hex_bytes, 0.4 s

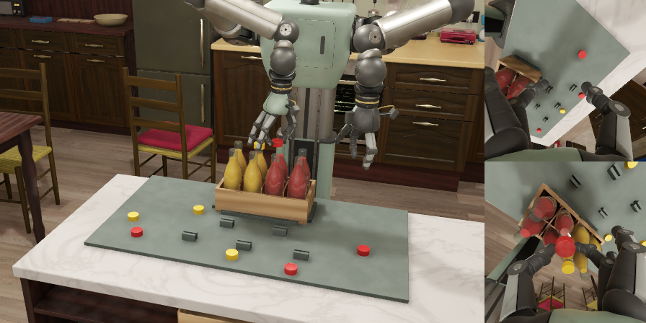R 111 566 1437, -3 100 -2, -87 -3 -49, 26, tips 0 -23 144, 23 78 145, 0 21 146, -23 78 145. L 323 555 1288, 0 100 0, 24 0 -97, 52, tips 0 36 145, 23 -102 129, 0 -34 147, -23 -102 129. Base. Camera 824, 1 41 91, 100 -1 0

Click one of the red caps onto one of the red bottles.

7F980C8C28257AF7FDE98800800800800800800800800800800800800800800800800800800952800800800800800800800800800800800800800800800
